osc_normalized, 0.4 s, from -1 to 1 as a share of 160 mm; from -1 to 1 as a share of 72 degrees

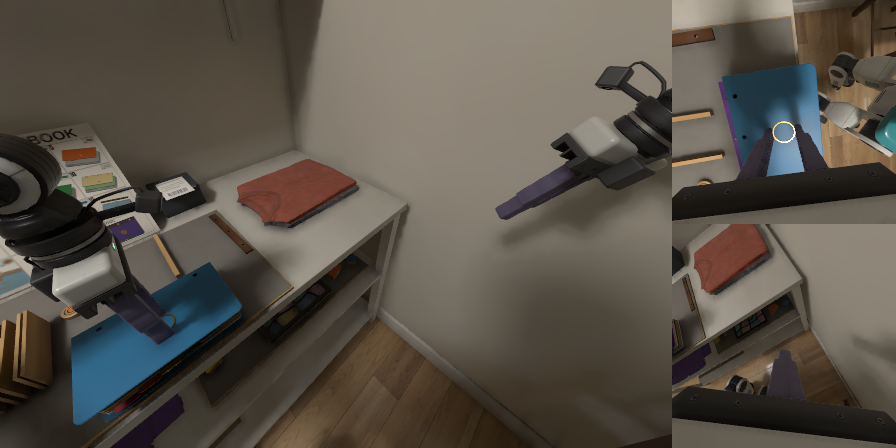R 457 -343 186, 31 33 -89, 10 -94 -31, 0. L 341 268 83, -6 -5 -100, -75 -66 8, 40. Base. Camera 154 -6 439, 75 -5 -66, -7 -100 0

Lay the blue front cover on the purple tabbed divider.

[0.000, 0.000, 0.000, 0.000, 0.000, 0.000, 1.00, 0.073, 0.082, -0.014, 0.000, 0.000, 0.000, 0.53, 0.000, 0.000, 0.000]
